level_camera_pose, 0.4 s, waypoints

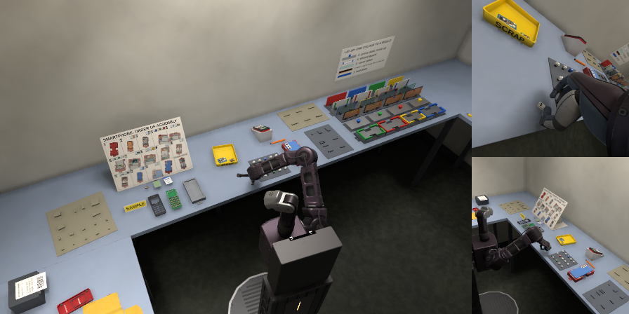R 107 1430 1218, 0 100 0, 19 0 98, 11, tips 14 23 90, 15 56 92, 6 37 62, -8 34 55, -18 33 51. Base. Camera 2276, 1 72 70, 100 -1 0
R527858554500600500519500598011t500500500i500500500m500500500r500500500l500500500 B500500500

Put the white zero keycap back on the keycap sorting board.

R527865555500600500520500598011i500501500
